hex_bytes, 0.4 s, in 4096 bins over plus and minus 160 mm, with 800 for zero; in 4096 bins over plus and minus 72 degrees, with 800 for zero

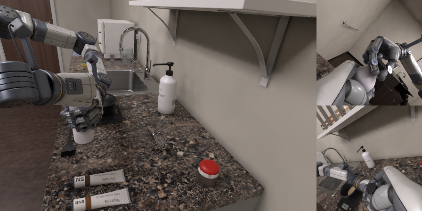R -205 204 489, -41 49 77, 88 0 47, 0, tips 18 41 121, 17 55 122, 6 49 66, -10 40 59, -21 40 54. L -222 261 444, -60 14 -79, -79 3 61, 4, tips 17 -40 118, 21 -57 121, 4 -60 120, -12 -64 122, -28 -72 109. Camera 1378, 3 44 90, 100 -7 0

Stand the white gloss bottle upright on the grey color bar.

7FA8087FE7337F7872FFF8008008008008008007FE8157F67F58157DA7FC8107E77ED7A47F99207F47DDFFF80080080080080080080080080080080080080980C7FF
